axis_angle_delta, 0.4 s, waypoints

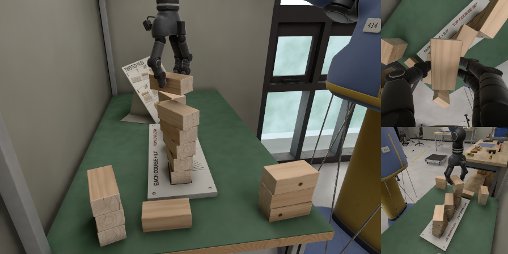R 793 -149 313, 0 0 -100, -80 -60 0, 55, tips 0 -39 177, 15 39 178, -15 38 178. Base. Camera 961 539 486, -29 -86 -43, -95 32 0

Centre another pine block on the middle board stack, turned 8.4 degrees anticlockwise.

position: -2.3 -6.4 -0.8; rotation: -0.02 0.02 -1.00 11.9; gripper: 4.0; thumb: 0.0 1.5 -0.3; index: 0.0 -1.1 -0.2; middle: 0.0 -1.2 -0.2
base: 0.0 0.1 0.0
